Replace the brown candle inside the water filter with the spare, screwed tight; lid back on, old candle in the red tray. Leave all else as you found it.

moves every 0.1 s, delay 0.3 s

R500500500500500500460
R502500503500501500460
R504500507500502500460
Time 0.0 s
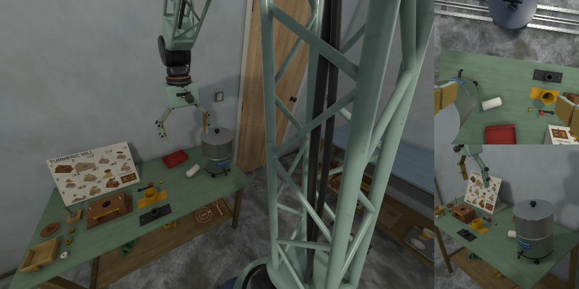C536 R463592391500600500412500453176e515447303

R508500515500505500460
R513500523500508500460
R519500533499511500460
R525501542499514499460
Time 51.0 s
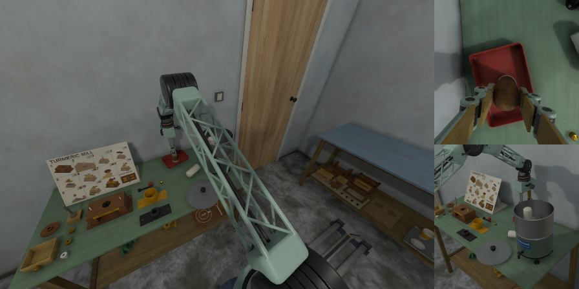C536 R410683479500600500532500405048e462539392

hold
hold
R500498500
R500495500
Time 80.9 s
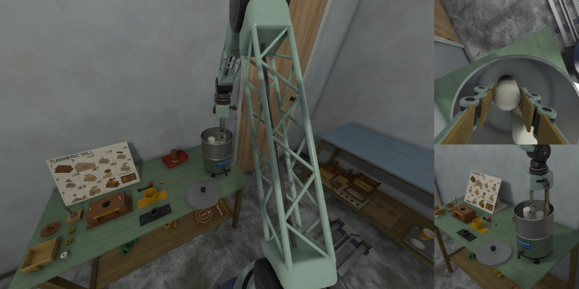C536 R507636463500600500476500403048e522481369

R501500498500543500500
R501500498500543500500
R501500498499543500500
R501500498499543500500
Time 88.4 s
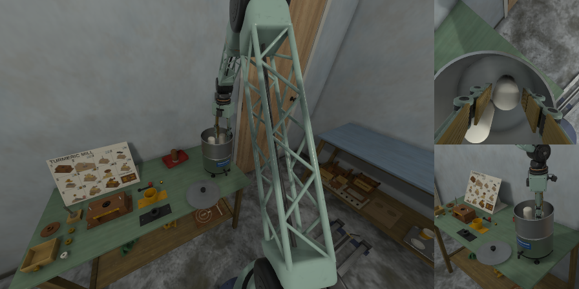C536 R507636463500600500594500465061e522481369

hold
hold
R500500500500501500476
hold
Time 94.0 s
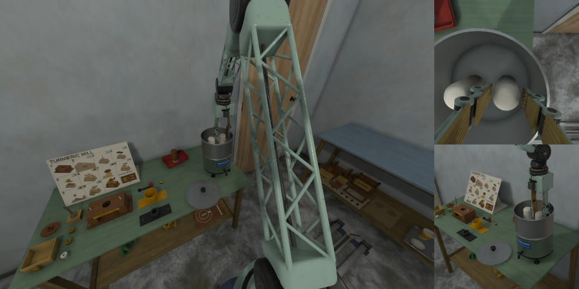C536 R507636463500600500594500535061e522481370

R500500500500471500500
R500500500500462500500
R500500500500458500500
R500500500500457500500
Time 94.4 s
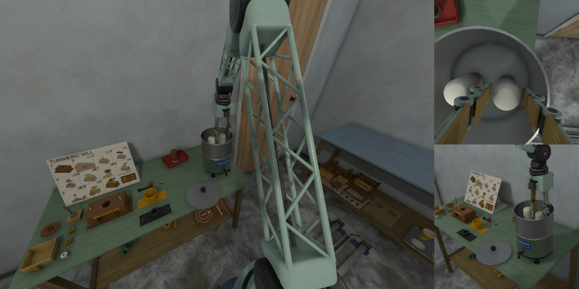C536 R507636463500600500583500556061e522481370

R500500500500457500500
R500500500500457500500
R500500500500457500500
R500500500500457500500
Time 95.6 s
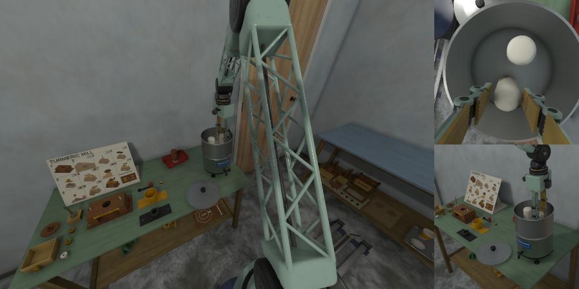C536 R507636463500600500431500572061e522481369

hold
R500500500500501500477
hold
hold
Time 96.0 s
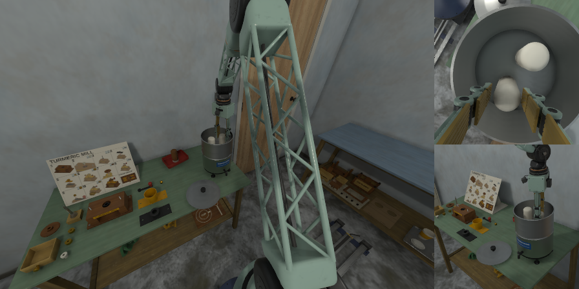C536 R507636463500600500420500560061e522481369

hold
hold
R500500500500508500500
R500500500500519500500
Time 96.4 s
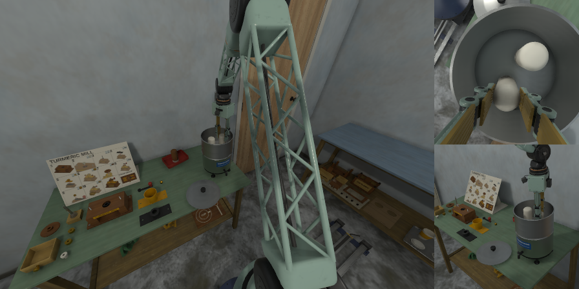C536 R507636463500600500421500561048e522481369

R501500500500530500500
R501500500500537500500
R501500500500541500500
R500500499500542500500
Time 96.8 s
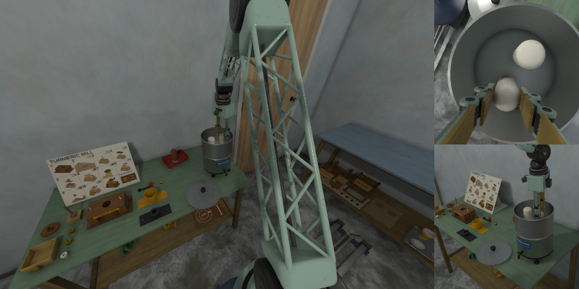C536 R507636463500600500432500574048e522481369

R501500499500541500500
R501500499500535500500
R501500499500529500500
R501500499500525500500
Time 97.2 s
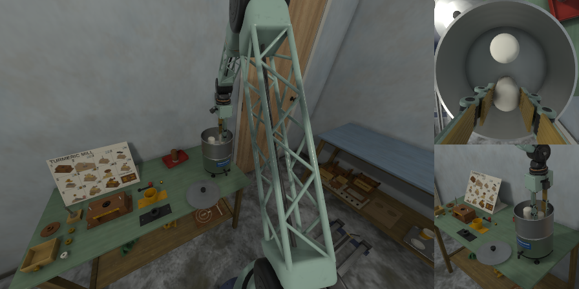C536 R507637463500600500484500599048e522481369

R501500499500525500500
R501500499500525500500
R501500499500525500500
R500500499500526500500
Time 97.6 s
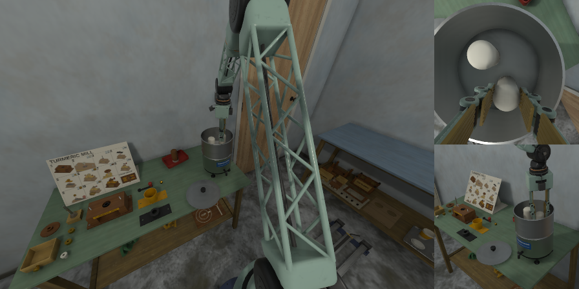C536 R507637463500600500529500596048e522481370

R500500499500525500500
R500500500500516500500
hold
R500500500499504500500
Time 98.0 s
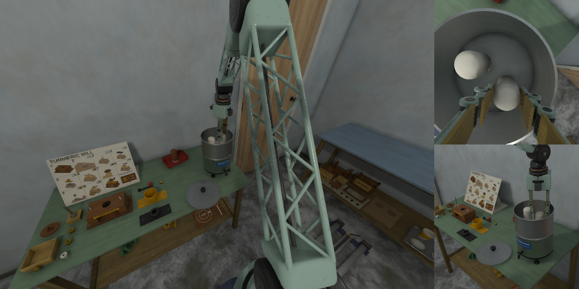C536 R507637463500600500555500583049e522481369

hold
hold
R500500500500502501512
hold
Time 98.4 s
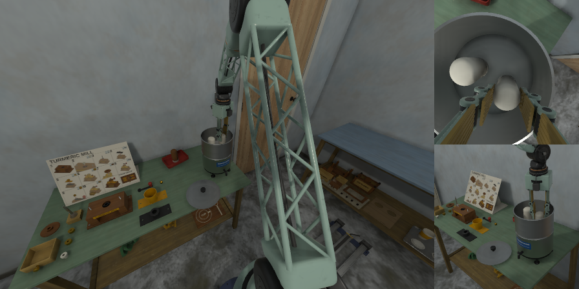C536 R507637463500600500563500578048e522481370

hold
hold
R500500500500501500500
hold
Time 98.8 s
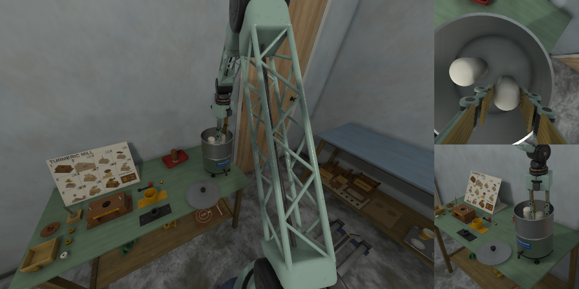C536 R507637463500600500563500578054e522481370

hold
R500497500
R500493500501500500500
R500486500502500500500
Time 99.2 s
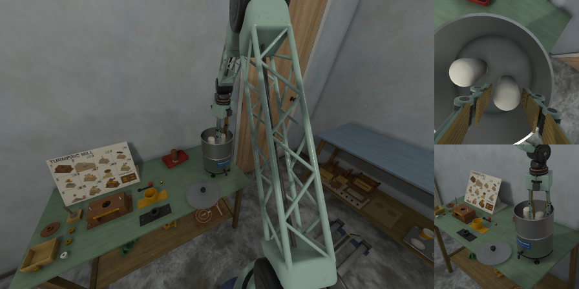C536 R507637463500600500564500577061e522481370

R500480499503499501500
R499473498504497501500
R497467494505495500500
R493469486504490500500
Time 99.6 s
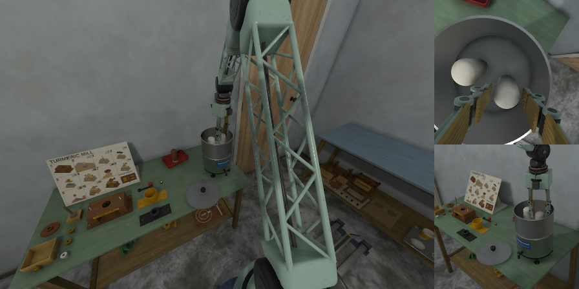C536 R507632463500600503564498577061e522478366

R489475478504484500500
R485483469504478499500
R480489460503474498500
R477495454502472497500
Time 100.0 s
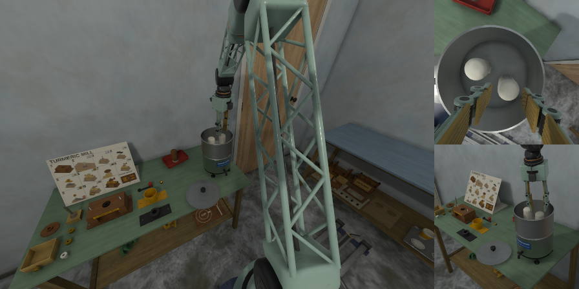C536 R505621460499600508555494583061e523469354

R476499451501471497500
R475500449501470498500
R476502450501469498500
R478507454501469497500
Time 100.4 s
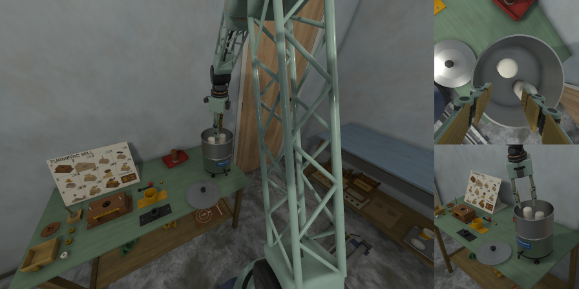C536 R497617443498599514521487597061e520460338

R480514459500470497500
R482525465498471497500
R485534470497471497500
R488544476496472496500
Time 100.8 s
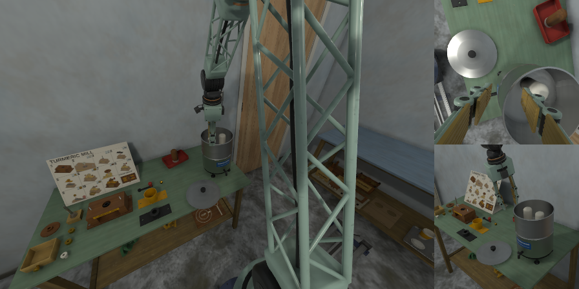C536 R488618423496599517477483596061e517455326

R491549480496472496500
R491553482496472497500
R491553482496473497500
R492552482496473497500
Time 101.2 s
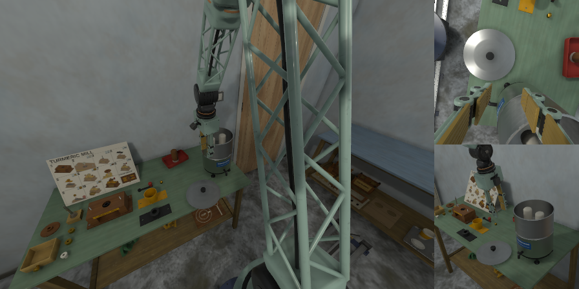C536 R481636410497599512435489576061e511459333

R491552483496473497500
R493550483497474498500
R493548484497476499500
R494541487497480499500
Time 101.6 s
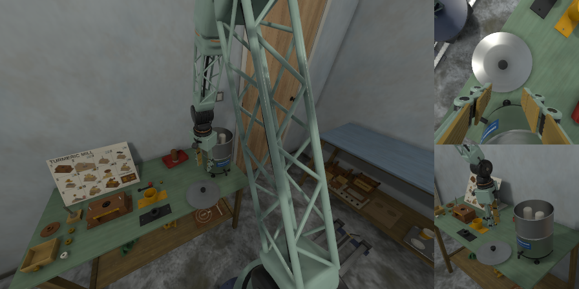C536 R478655404498600506413495549061e502469348

R495532491498485499500
R497521493499491500500
R499512496499495500500
R500506498
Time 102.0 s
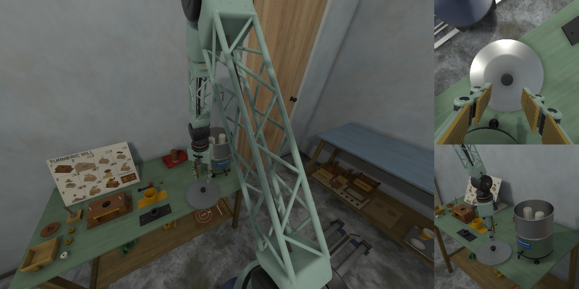C536 R476674398500600501402500519061e493480359

hold
R500500500
hold
R500501500500500500493
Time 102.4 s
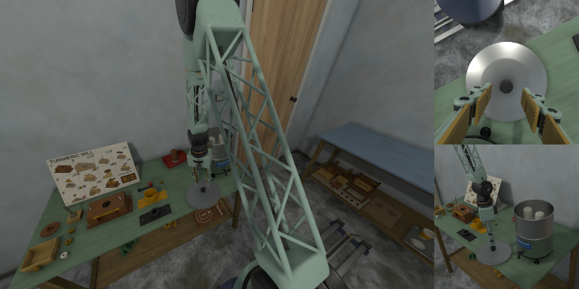C536 R475679397500600500401500513061e492483362

R500506500
R500514500
R500525501
R501532501
R501531501
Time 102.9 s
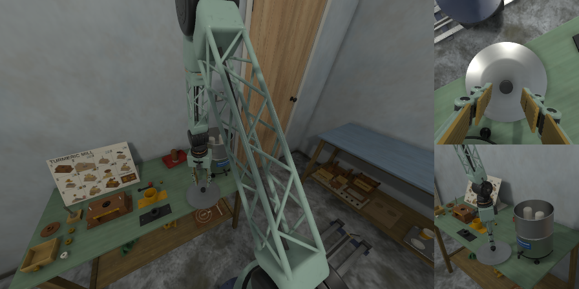C536 R475681397500600500401500513054e491485364

R500525500
R500516500
R500510500
R500505500
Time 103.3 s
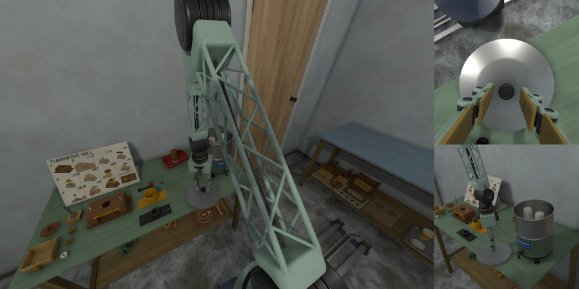C536 R475692397500600499401500513054e487494372

hold
hold
hold
R500500500500500500468
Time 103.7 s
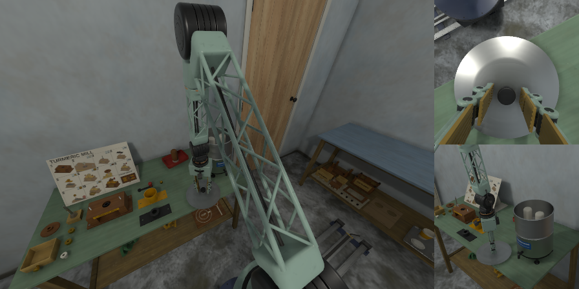C536 R475696397500600500401500513054e486496374

hold
hold
hold
hold
hold
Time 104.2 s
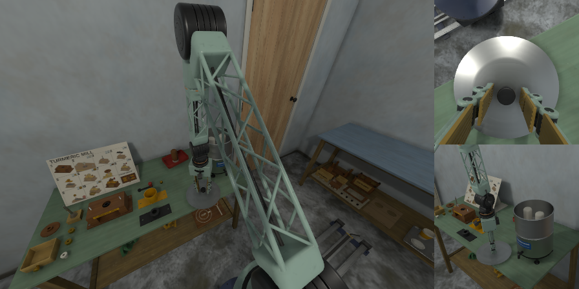C536 R475696397500600500401500513050e486496374

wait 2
R500498500
R500495500
R500487500
R500478500
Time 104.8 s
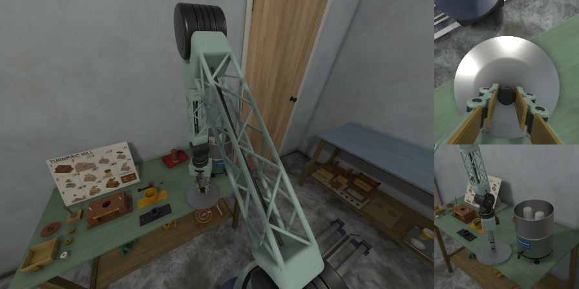C536 R475696397500600500401500513032e486496374

R500466500
R500456500
R500449499
R500444500
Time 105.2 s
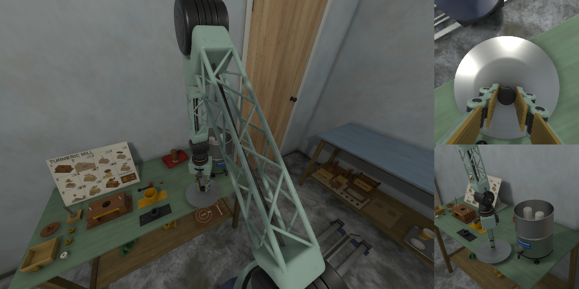C536 R475690397500600500401500513032e489489368

R500442500
R501441500
R500441501
R500441501
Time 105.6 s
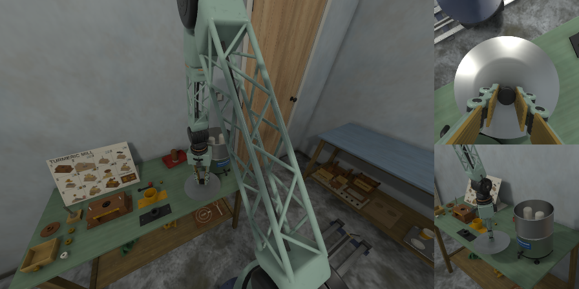C536 R475668397500600500401500513032e496474352

R500441500
R500442500
R500443502
R501446505
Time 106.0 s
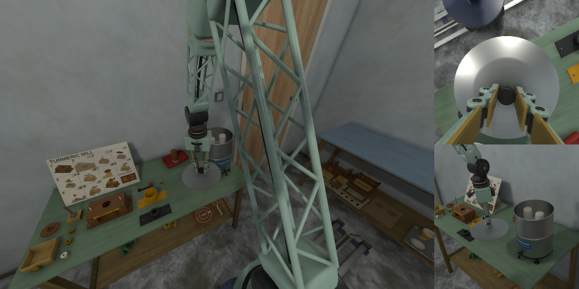C536 R475644397500600500401500513032e505461334

R504453513
R508463522
R512476534
R515487544
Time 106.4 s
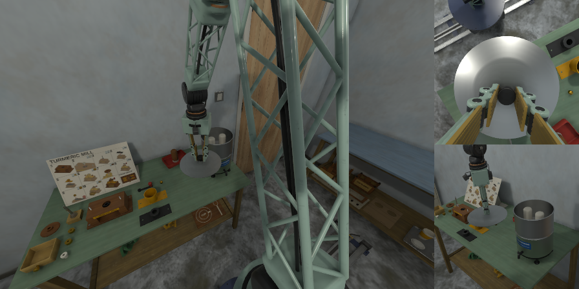C536 R476621398500600500401500513032e512453321

R518495551
R520499555
R521500556
R521500557
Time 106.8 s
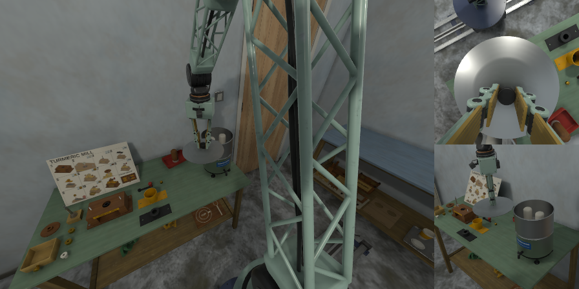C536 R481612412500600498401500513032e515456328

R521500556
R521501554
R519504550
R516506543
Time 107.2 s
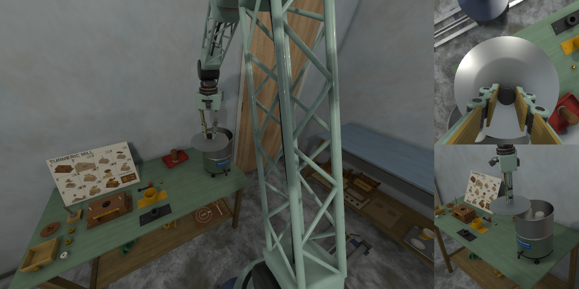C536 R489611435499600498401500513032e517463343

R511508532
R508509522
R504509512
R501507505
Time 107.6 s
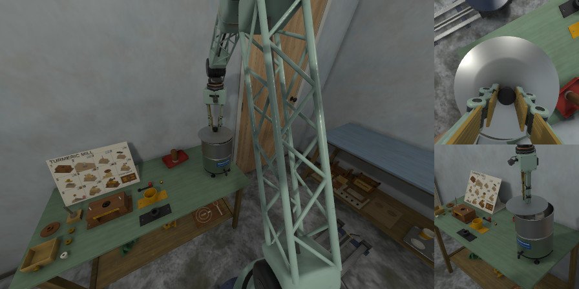C536 R497613454500600498401500513032e519471356

R500504501
hold
hold
hold
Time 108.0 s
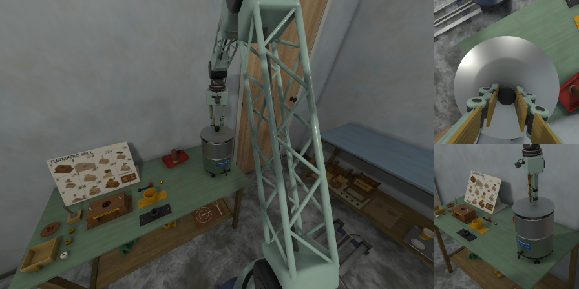C536 R498617458500600499401500513032e519473358

R499501500
R498502500
R498504500
R499504499
R500505500
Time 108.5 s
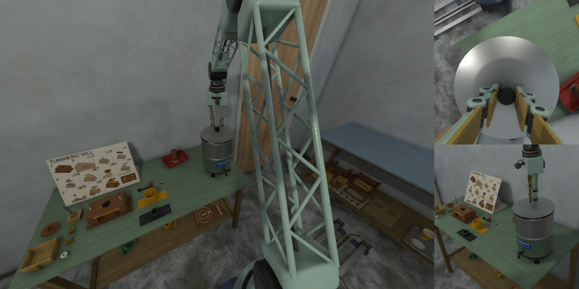C536 R498617458500600500401500513032e519473359

R500505500
R500505500
R500505499
R500504500
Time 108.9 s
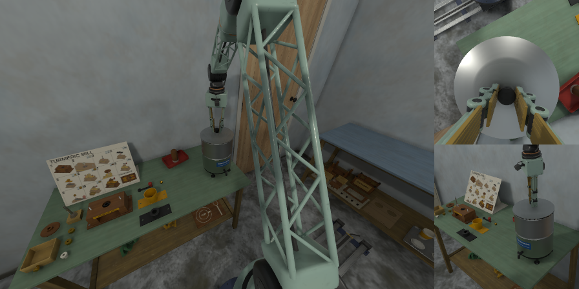C536 R498620458500600500401500513032e518474359

R500505500
R500500500
hold
hold
hold
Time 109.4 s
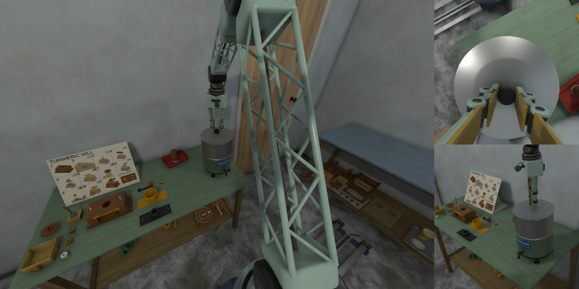C536 R498621458500600500401500513032e518474360

hold
hold
R500500500500500500538
hold
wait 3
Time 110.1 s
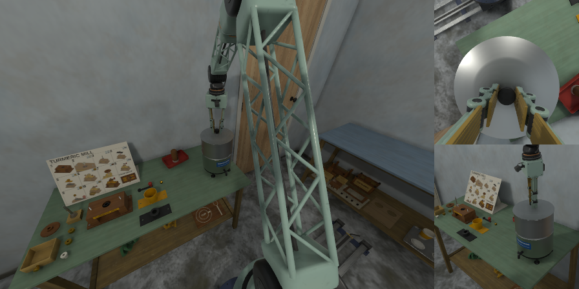C536 R498620458500600500401500513034e518474360

hold
hold
R500496500
R500489500
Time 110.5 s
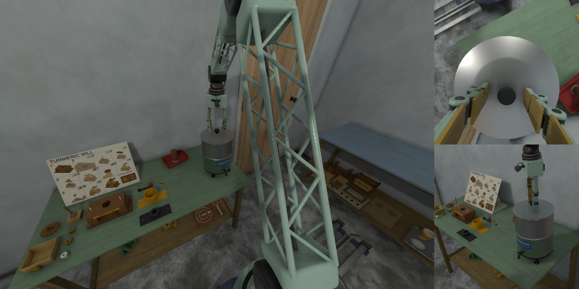C536 R498620458500600500401500513070e518474360

R500477500
R500467500
R500460500
R500460499
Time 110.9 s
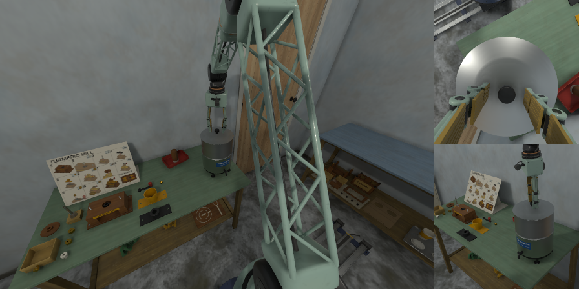C536 R498614458500600500401500513070e519473358

R500468500
R500479500
R500490501
hold
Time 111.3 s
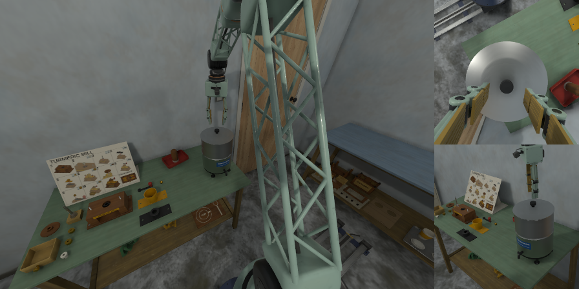C536 R498601458500600500401500513070e520468352

hold
hold
hold
hold
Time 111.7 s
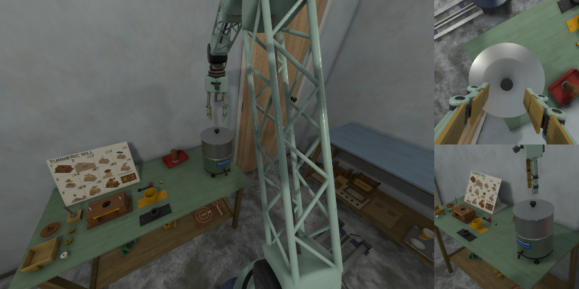C536 R498598458500600500401500513070e520468351

hold
hold
hold
hold
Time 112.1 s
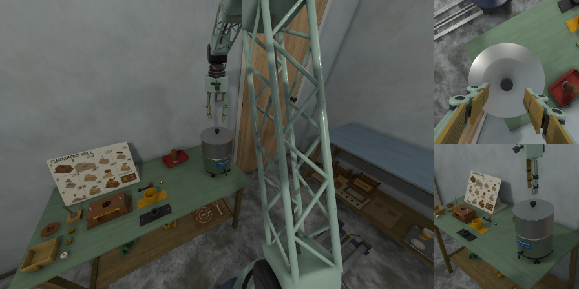C536 R498598458500600500401500513070e520468352

hold
hold
hold
hold
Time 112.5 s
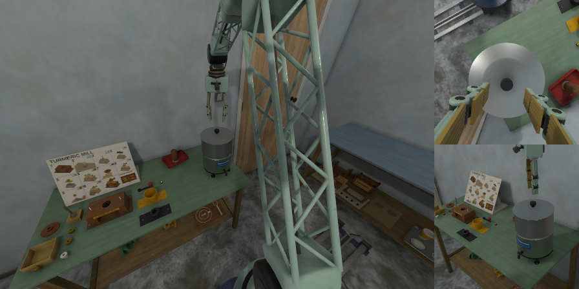C536 R498598458500600500401500513070e520468352

done
